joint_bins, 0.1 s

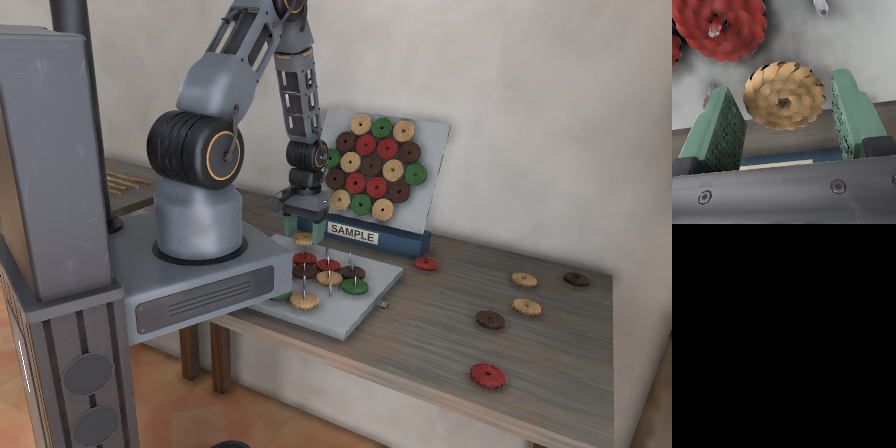R joints -21 33 130 0 17 -2, 371 119 65, 0 0 -100, -39 92 0, 62. Torso joints 556. Base. Camera -284 -742 524, 61 70 -37, 77 -64 6

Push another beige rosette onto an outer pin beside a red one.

128 127 128 128 128 128 167 128 128 128 128
